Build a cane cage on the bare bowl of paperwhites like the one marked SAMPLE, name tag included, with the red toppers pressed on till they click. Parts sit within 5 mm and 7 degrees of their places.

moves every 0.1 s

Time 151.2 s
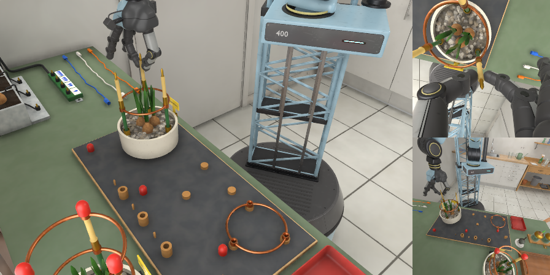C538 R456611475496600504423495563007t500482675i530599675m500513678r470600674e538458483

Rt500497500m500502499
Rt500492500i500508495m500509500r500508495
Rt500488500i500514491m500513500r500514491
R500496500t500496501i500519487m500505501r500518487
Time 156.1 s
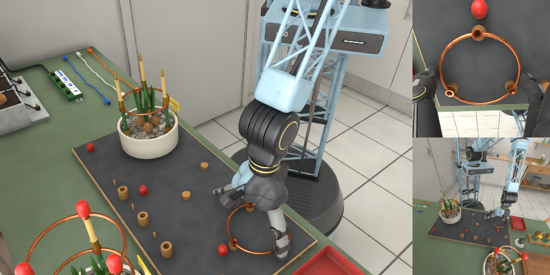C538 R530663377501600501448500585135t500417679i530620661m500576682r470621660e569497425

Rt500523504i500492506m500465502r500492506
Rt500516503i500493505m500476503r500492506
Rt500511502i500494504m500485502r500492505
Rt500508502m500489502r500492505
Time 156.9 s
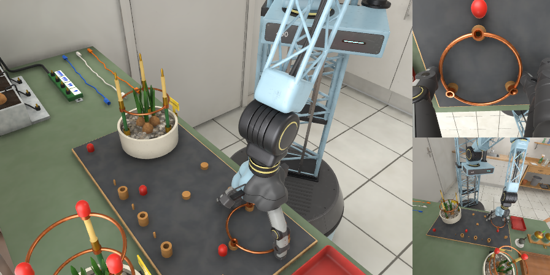C538 R530663377501600500448500585134t500419678i530604673m500577681r470602673e569497425

hold
hold
hold
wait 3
R500493500
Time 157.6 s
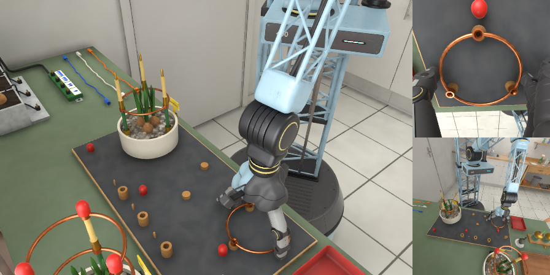C538 R530663377501600501448500585134t500419678i530605672m500577681r470595676e569497425

R499486501
R497478503
R494474507
R488470515
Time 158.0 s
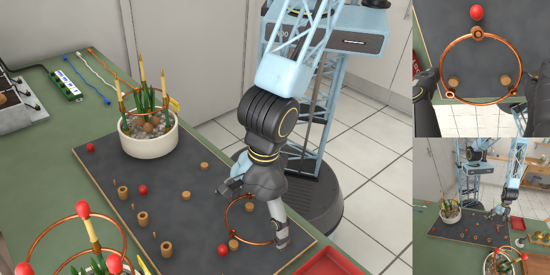C538 R529655378501600500448500585134t500419678i530605672m500577681r470595676e570491429

R481468522
R476466527
R474465530
R474464531
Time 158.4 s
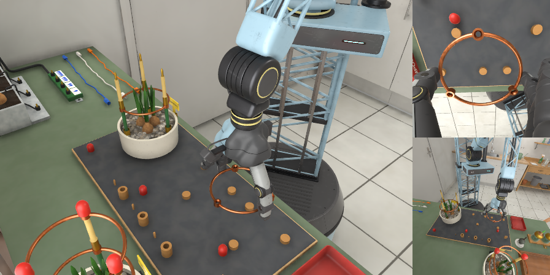C538 R519641389501600500447501585134t500419678i530605672m500577681r470595676e566480440

R473463531
R473464531
R473464532
R473464531
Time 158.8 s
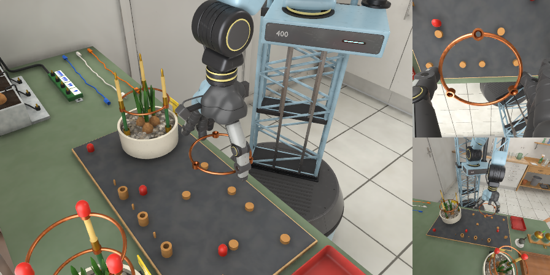C538 R508626402501600500447501585134t500419678i530605672m500577681r470595676e563469452

R473464531
R473464531
R473464531
R474464531
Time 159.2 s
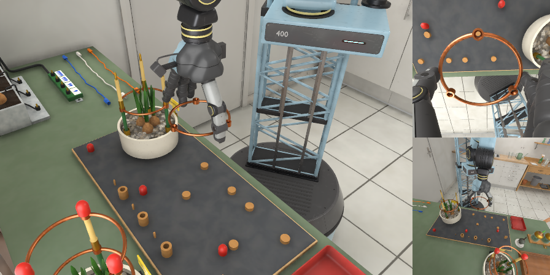C538 R496610415501600500447501585134t500419678i530605672m500577681r470595676e561461465

R473464532
R473465532
R471466533
R470469534
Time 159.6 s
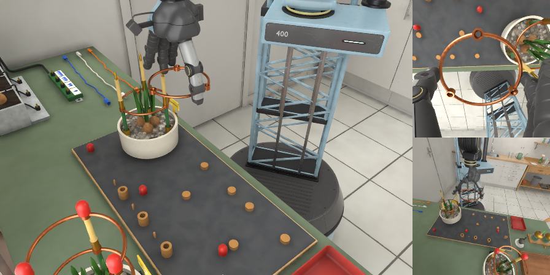C538 R485595428501600500447501585134t500419678i530605672m500577681r470595676e560455478

R469473535t500512502m500478502r500499501
R469481536
R469488537
R470497535
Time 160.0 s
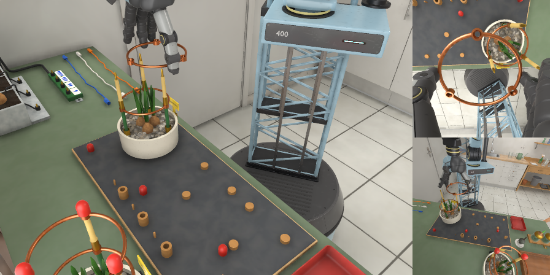C538 R471587444501600500447501585134t500418677i530605672m500575680r470595676e556452485

R472505531m500481503
R476510527
R480512524
R485514519
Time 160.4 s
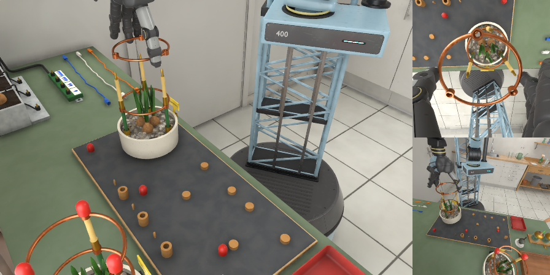C538 R460590455501600500447501585134t500418677i530605672m500576680r470594676e549454484

R490517512
R495517506
R498514502
R500508500
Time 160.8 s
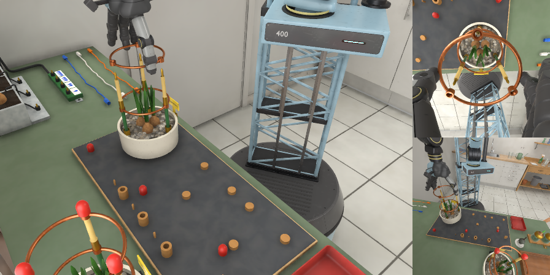C538 R457597459501600500447501585134t500418677i530605672m500576680r470594676e545457482

hold
hold
hold
R501503500500501501500
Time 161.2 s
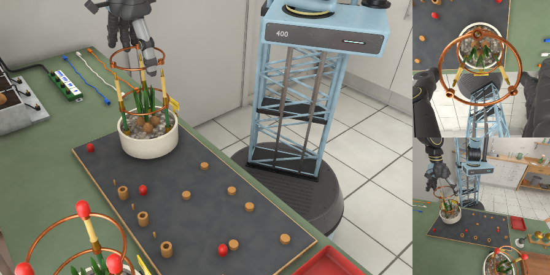C538 R457598459501600500447500585134t500418677i530605672m500576680r470594676e545457481

R501507501501501501500
R501509501
R500510500
R500510500
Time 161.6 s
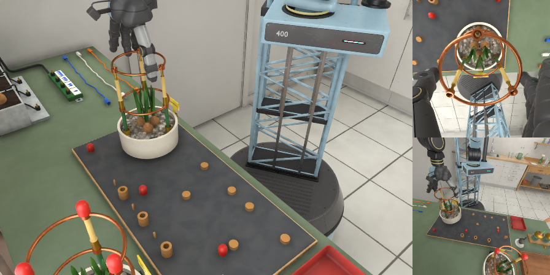C538 R458602459500600501448499586134t500418677i530605672m500576680r470594676e544458479

R501509500
R501508500
R501506500
R500503500
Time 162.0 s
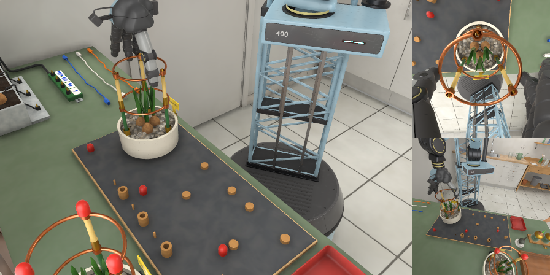C538 R458605459500600501448499585134t500418677i530605672m500576680r470594676e542459478

R500501500
hold
hold
R500502500
R500505500499501499500
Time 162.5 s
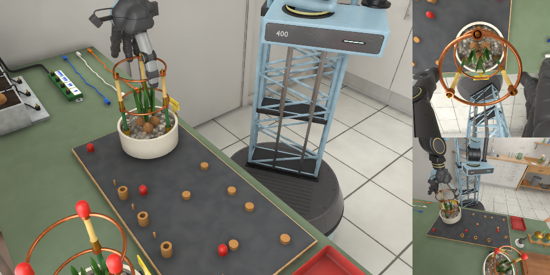C538 R458606459500600501448499586134t500418677i530605672m500576680r470594676e542459478

hold
R500501501
hold
hold
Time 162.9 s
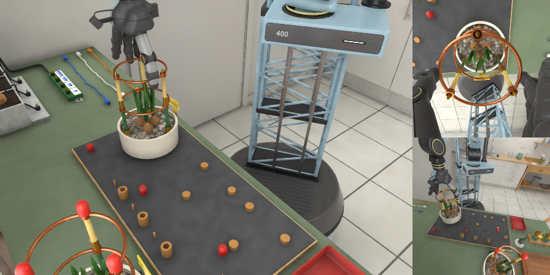C538 R458606459501600500449500586134t500418677i530605672m500576680r470594676e541460478

hold
Rt500508502i500502499m500487502
R500499500t500502501i500501500m500497501
R500499500t500499500m500501500
hold
Rt500499500m500501500
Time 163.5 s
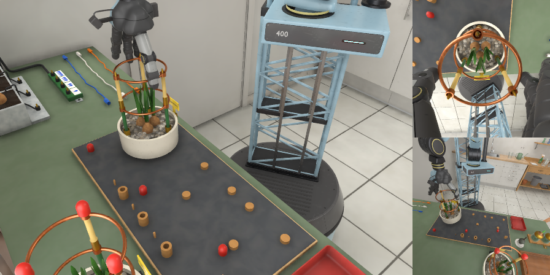C538 R458606459501600500449500586138t500416677i530605672m500578680r470594676e541460478

R500499500
R500494500t500497501m500503501
R500488500t500493500i500508494m500510500r500513494
R500482500i500507495m500510499r500517491
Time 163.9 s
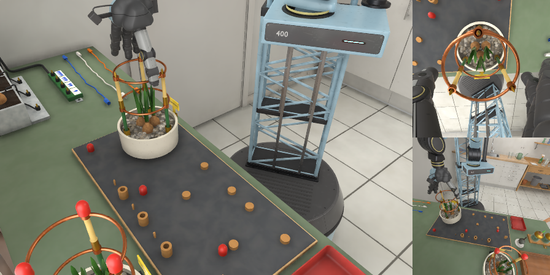C538 R458603459501600500449500586150t500411677i530606671m500585680r470600674e542459479

R500477500t500495499i500513490m500507498r500517490
R500475500i500512492m500503498r500514490
R501477500r500514489
R500486500i500512490m500502499r500512491
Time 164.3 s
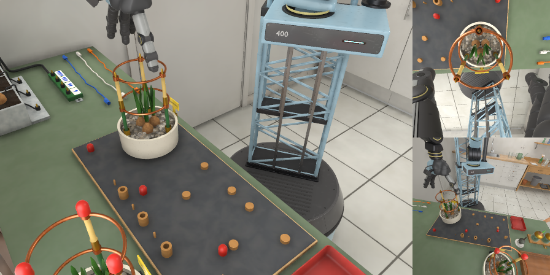C538 R458593459501600500449501586152t500408676i530616664m500589678r470619662e547455483

R500495500i500509492
Rr500504497
R500500500
R500500499t500501500m500498500
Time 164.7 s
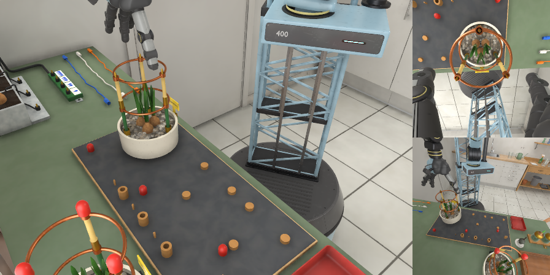C538 R458593459501600500449500586152t500408676i530624657m500590678r470625657e547455484

R502501491t500505500m500494500
R505503481t500508500m500491500
R508504470t500510500m500490500
R510505463t500510499m500490500
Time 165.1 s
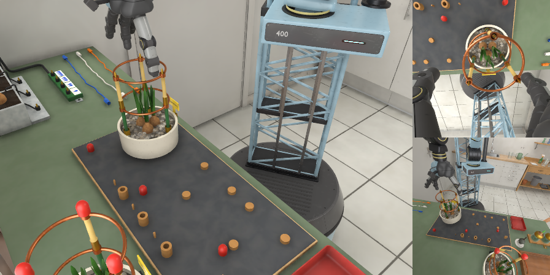C538 R461594450501600500449500586139t500417677i530624657m500580678r470625657e548456480

R512506456t500509499m500490500
R513507450t500507499m500489500
R514508446501500501500t500506500m500489500
R514508445t500506500m500489500
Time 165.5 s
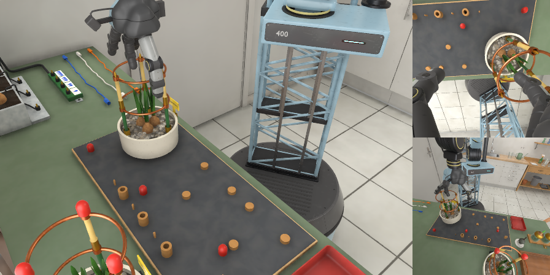C538 R466597429501600502449499586117t500426676i530624657m500567678r470625657e550460471

R516510446t500507500m500489500e503512476
R518513448t500508500m500489500
R520518451500499500500t500508500m500489500
R522524452t500509500m500488500
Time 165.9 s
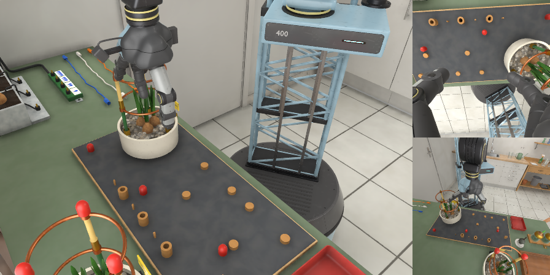C538 R475603407501600503448498586097t500434676i530624657m500554678r470625657e552466459

R524529456t500509500m500488500
R525532461t500509500m500488500
R527534464500500501500t500509500m500488500
R527536466t500509500m500488500
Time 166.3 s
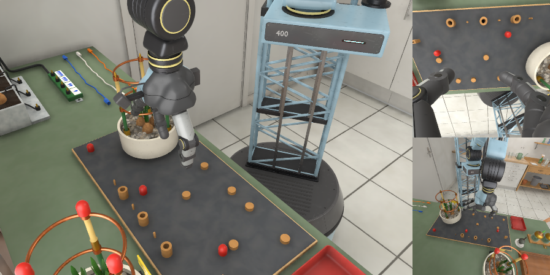C538 R486617390500600504448497586073t500443676i530624657m500540678r470625657e555475447

R528537466t500509500m500488500
R527537467t500509500m500495500
R527537469t500510500m500495500
R527536469t500512500
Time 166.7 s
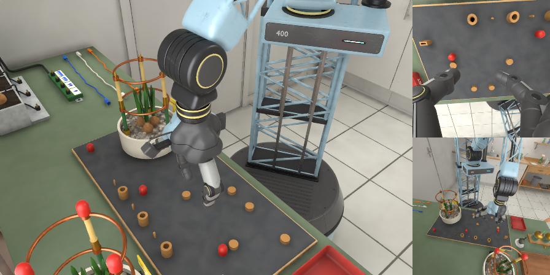C538 R497633377500600504449497586055t500453676i530624657m500532678r470625657e559486435

R525533472t500512500
R522530474500500501500t500512500
R519528477t500504499m500493498
R517526480t500517495i500496504m500473490r500497503
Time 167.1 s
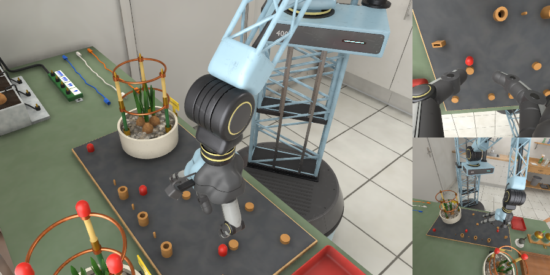C538 R507646366499600504449496586040t500464676i530624657m500527677r470625657e563496426

R513523486t500503499i500501500m500501500r500500499
R509521490t500505499i500500501m500499500r500499500
R505519494t500498502i500501499m500515505r500502498
R502516497
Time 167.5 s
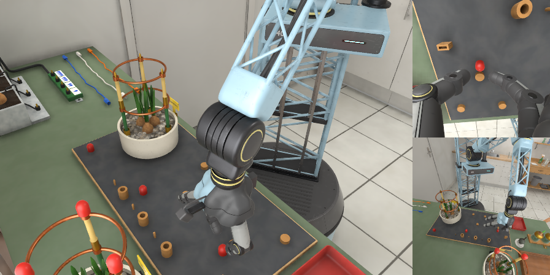C538 R510655362499600504449496586032t500469675i530624658m500525677r470624657e564504421

R500509500i500501499
hold
hold
hold
hold
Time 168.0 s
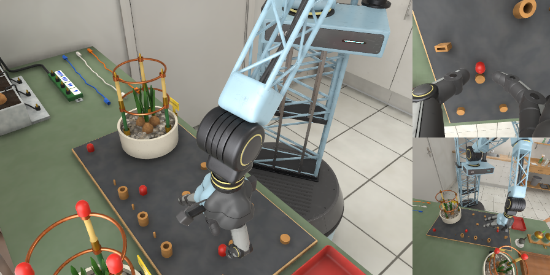C538 R510656362499600504449496586037t500468676i530624657m500529678r470625657e564505421

R500506500t500504500m500496500
R500512501t500505500m500495500
R500515501t500505500m500495500
R500513501t500505500m500495500
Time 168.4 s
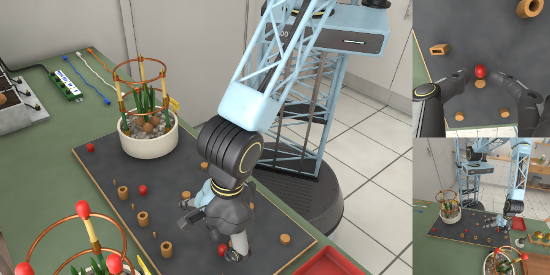C538 R510661362499600504449496586028t500473676i530624657m500524678r470625657e563507419

R500509500t500505500m500495500
R500505500t500505500m500495500
R500502500t500505500m500495500
Rt500505500m500495500
